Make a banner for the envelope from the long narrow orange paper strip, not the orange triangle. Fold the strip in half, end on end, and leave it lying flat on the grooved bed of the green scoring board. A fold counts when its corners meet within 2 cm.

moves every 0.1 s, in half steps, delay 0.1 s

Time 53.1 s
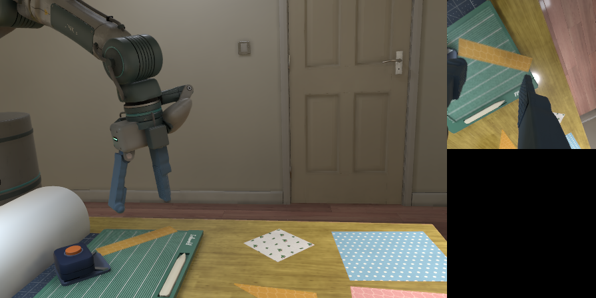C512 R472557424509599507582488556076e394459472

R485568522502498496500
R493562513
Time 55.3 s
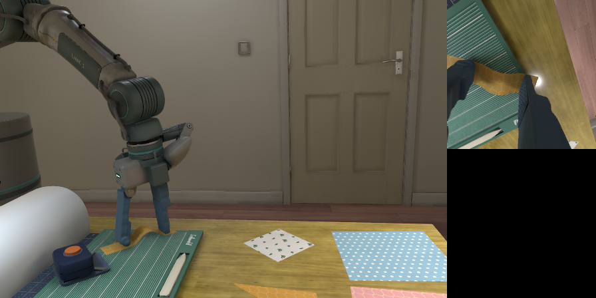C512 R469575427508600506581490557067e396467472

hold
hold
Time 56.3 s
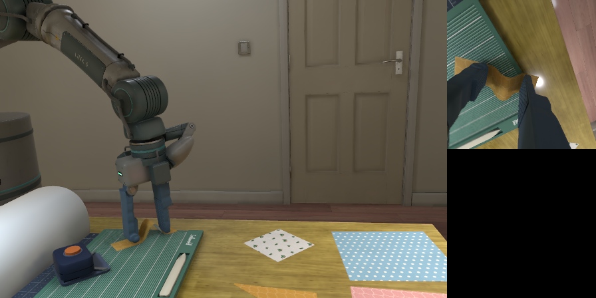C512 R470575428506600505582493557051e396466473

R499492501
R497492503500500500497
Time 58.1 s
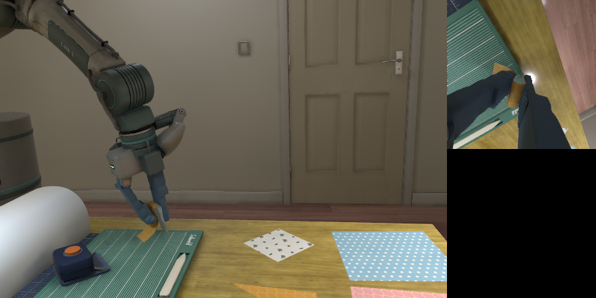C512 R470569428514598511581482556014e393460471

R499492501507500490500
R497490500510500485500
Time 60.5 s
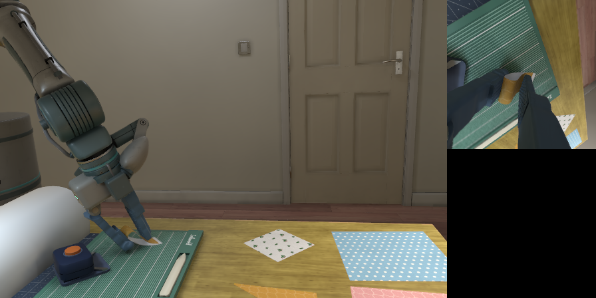C512 R463572415526595519577468554026e385465460

R496498501480500528513
R497492500481500526500
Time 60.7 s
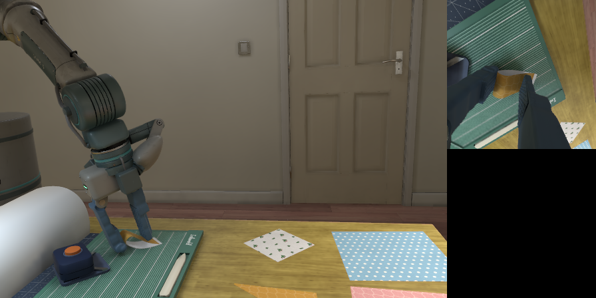C512 R463572415515598512580481556040e389466464

R499488501483500522500
R497484503488500514500
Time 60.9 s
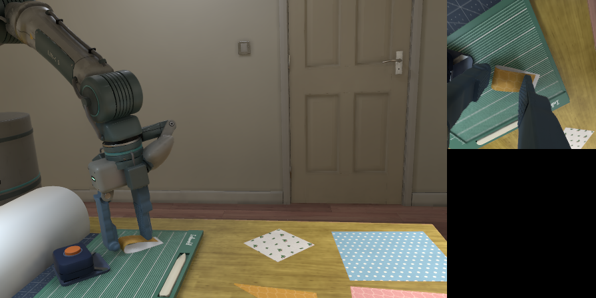C512 R463571415506600505582492557047e391467466

R496482501
R497484500
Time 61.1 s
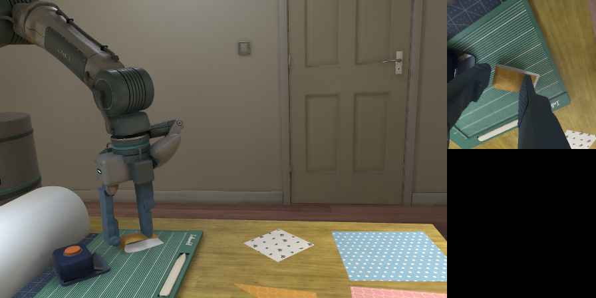C512 R463570415502600502582497557047e393468468

hold
R497498503
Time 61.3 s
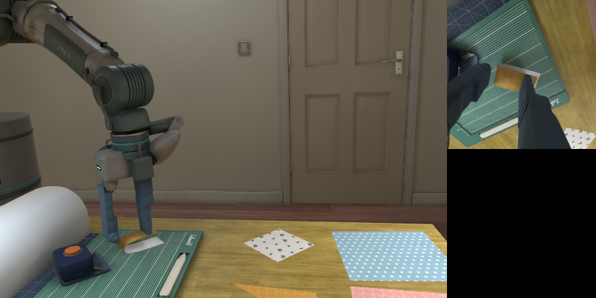C512 R463569415502600502582497557047e393467468

hold
hold
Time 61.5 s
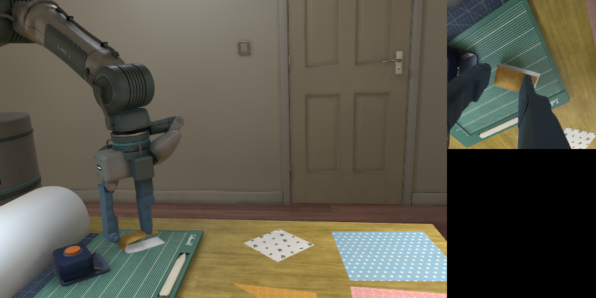C512 R463569415502600502582497557047e393467468

R493494498501500499489
R492494497503500497480
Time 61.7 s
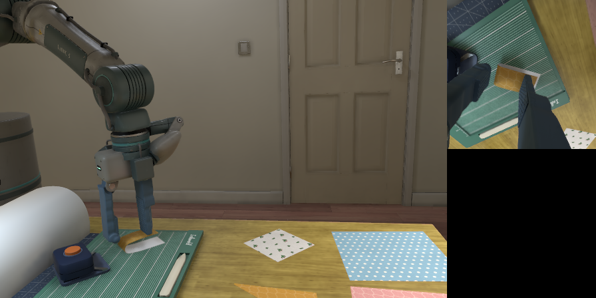C512 R463569415502600502582497557047e393467468

R493496498503500494500
R496498501506500492500
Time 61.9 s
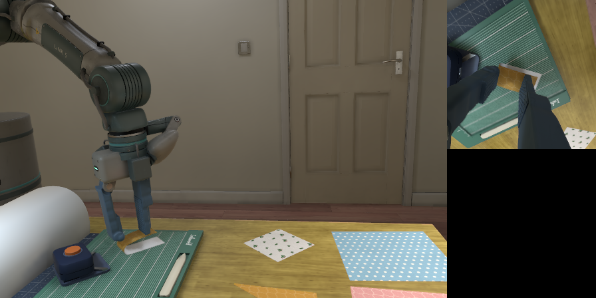C512 R463569414503600503582495557028e392467468

R497502503509500489500
R499506501509500486500
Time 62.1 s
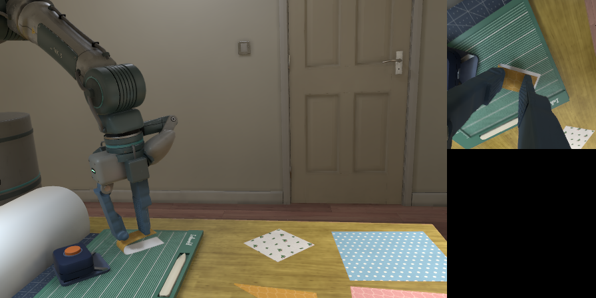C512 R463569415507600506582491557027e392466467

R501510504509500486500
R503510506507500487500
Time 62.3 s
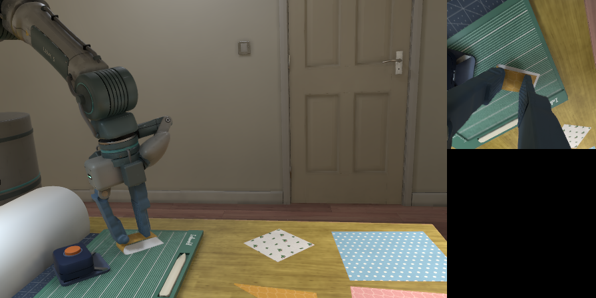C512 R463570415512599509581485557027e390465466

R504512507506500492500
R504510507
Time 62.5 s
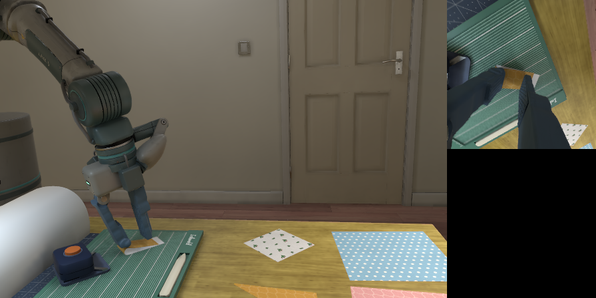C512 R464572415515598511580481556027e389465465

R504508507
R503506506
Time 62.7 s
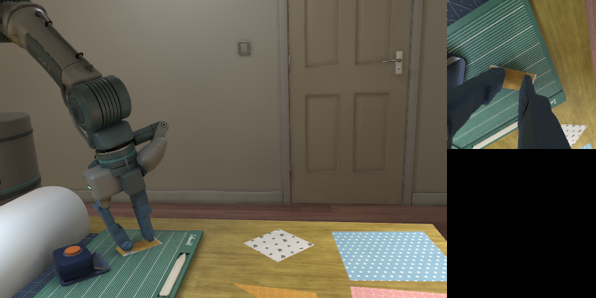C512 R464573416516598512580480556027e390467464

R500506503
R497506503
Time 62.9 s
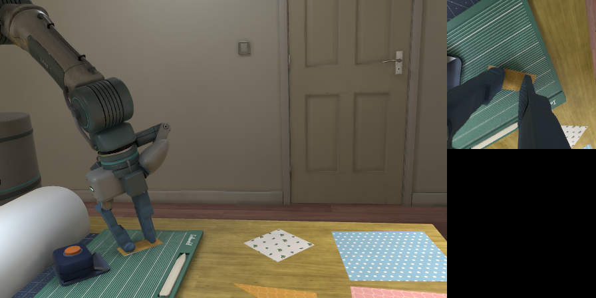C512 R465574416516598512580480556027e390468465

R497504503
R497504503
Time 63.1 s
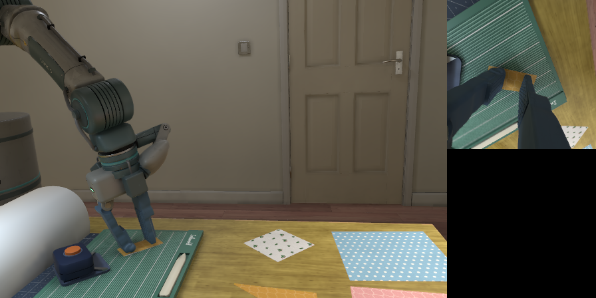C512 R465574416516598512580480556026e390468464

hold
hold
R497494503
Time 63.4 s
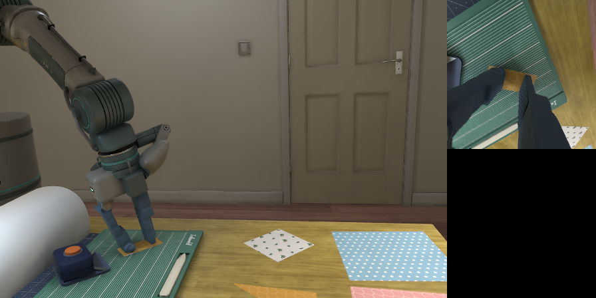C512 R465574416516598512580480556026e390468465

R497484503
R499466501
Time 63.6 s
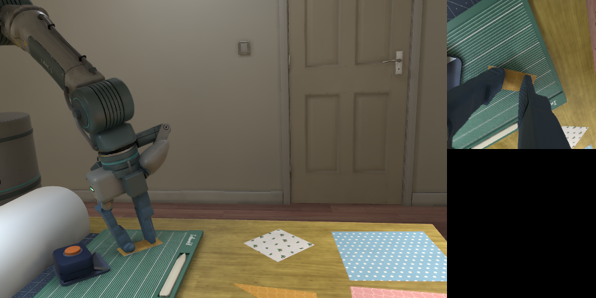C512 R465574416516598512580480556027e390468465

R499450501500500500533
R500434497
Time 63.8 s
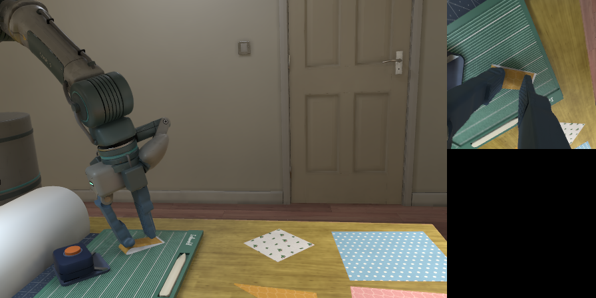C512 R465570416516598512580480556027e390466465

R503426494499500501540
R504424490497500503540
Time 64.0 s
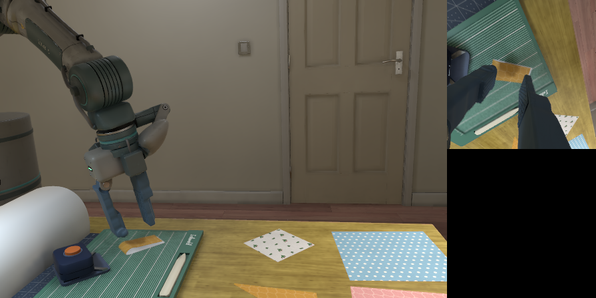C512 R465563416516598512580480556051e389462465

R509426489498500504526
R507440487498500504500
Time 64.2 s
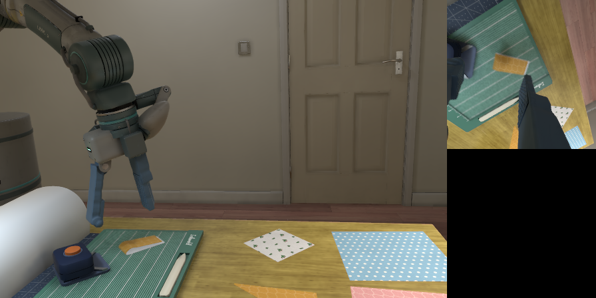C512 R466556414515598511581482556083e389459466

R504456490
R502476496
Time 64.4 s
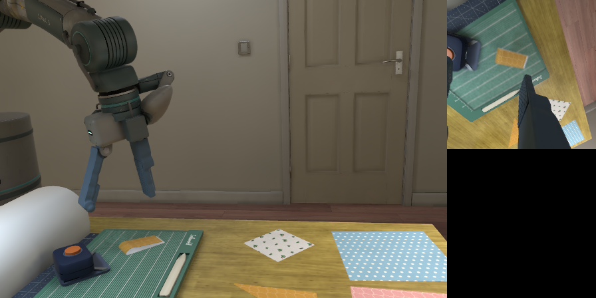C512 R467550413513599510581484556090e389460466

hold
hold
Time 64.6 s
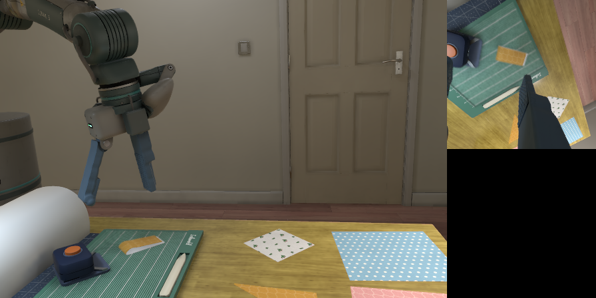C512 R468548412513599510581484556090e389460466

hold
hold
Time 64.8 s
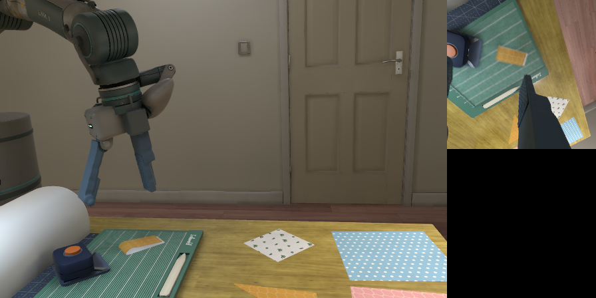C512 R468548412513599510581484556090e389460466

hold
hold
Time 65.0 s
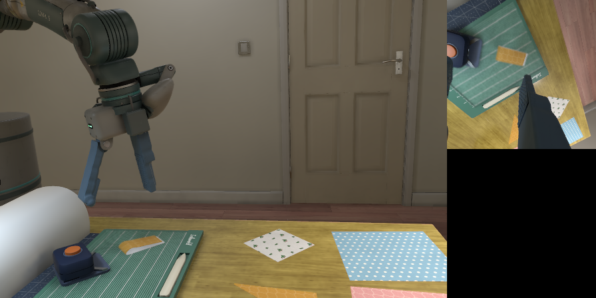C512 R468548412513599510581484556090e389460466

hold
hold
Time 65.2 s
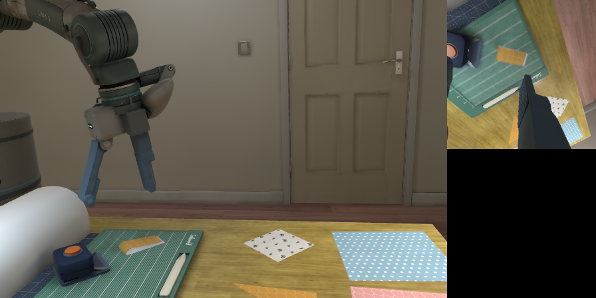C512 R468548412513599510581483556090e389460466

hold
hold
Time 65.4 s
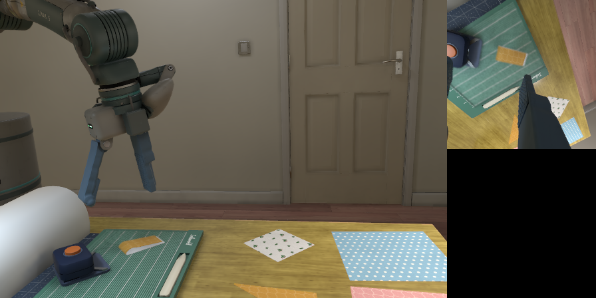C512 R468548412513599510581483556090e389460466

done
